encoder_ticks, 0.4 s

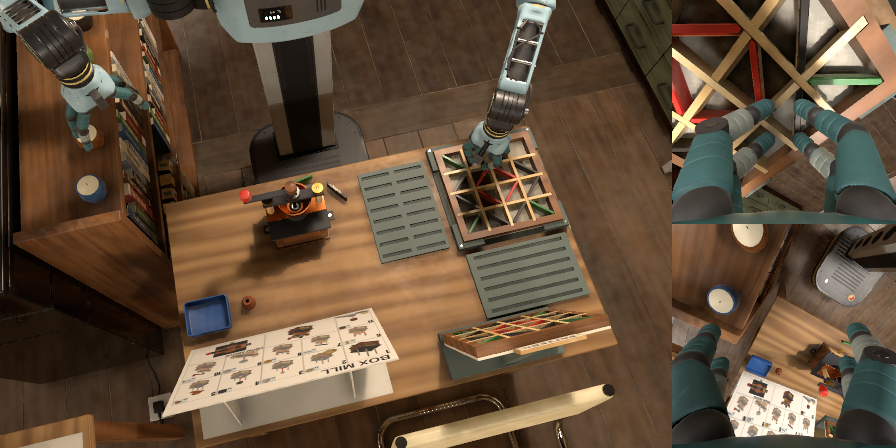R joints 97 102 -65 129 -70 115 91, 285 -394 353, 0 0 -100, -50 87 0, 112, tips 19 -66 131, 19 66 131, -19 66 131, -19 -66 131. L joints 64 80 -93 107 77 -64 74, 385 389 35, 0 0 -100, -72 -70 0, 17, tips 19 16 131, 19 -17 131, -19 -17 131, -19 16 131. Torso joints 749. Base. Camera 930 -83 1232, -35 6 -93, 22 97 -2
3146,3208,1308,3511,1248,3355,3083,112,19,-66,131,19,66,131,-19,66,131,-19,-66,131,2780,2960,985,3264,2921,1319,2891,17,19,16,131,19,-17,131,-19,-17,131,-19,16,131,749,0,0,2048

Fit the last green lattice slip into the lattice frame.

3147,3209,1308,3512,1249,3356,3082,112,19,-66,131,19,66,131,-19,66,131,-19,-66,131,2796,2941,1007,3394,2859,1248,3022,19,19,17,132,19,-18,131,-19,-18,132,-19,17,131,749,0,0,2048
